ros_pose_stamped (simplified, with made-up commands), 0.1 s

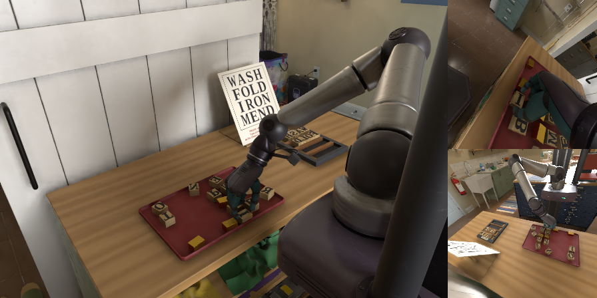R 382 30 37, 0 0 -100, 1 100 0, 24, tips 15 19 124, 15 74 125, 6 43 74, -10 40 66, -21 39 59. Base. Camera -162 501 636, 70 -52 -49, -62 -79 -3
pose: {position: {x: 0.3816, y: 0.0295, z: 0.0368}, orientation: {x: -0.004, y: -1.000, z: -0.002, w: 0.001}}
gripper: {position: 0.0242}
thumb: {thumb_x: 0.0152, thumb_y: 0.0195, thumb_z: 0.1244}
index: {index_x: 0.0147, index_y: 0.0743, index_z: 0.1251}
middle: {middle_x: 0.0062, middle_y: 0.0431, middle_z: 0.0743}
ring: {ring_x: -0.0097, ring_y: 0.0401, ring_z: 0.0659}
little: {little_x: -0.0214, little_y: 0.0393, little_z: 0.0593}
base: {forward: 0.0000, left: 0.0000, turn_left: 0.000}

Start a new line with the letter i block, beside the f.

pose: {position: {x: 0.3816, y: 0.0302, z: 0.0282}, orientation: {x: -0.003, y: -1.000, z: -0.001, w: 0.001}}
gripper: {position: 0.0174}
thumb: {thumb_x: 0.0152, thumb_y: 0.0245, thumb_z: 0.1244}
index: {index_x: 0.0147, index_y: 0.0702, index_z: 0.1251}
middle: {middle_x: 0.0061, middle_y: 0.0432, middle_z: 0.0746}
ring: {ring_x: -0.0097, ring_y: 0.0404, ring_z: 0.0654}
little: {little_x: -0.0214, little_y: 0.0388, little_z: 0.0587}
base: {forward: -0.0001, left: -0.0001, turn_left: 0.000}
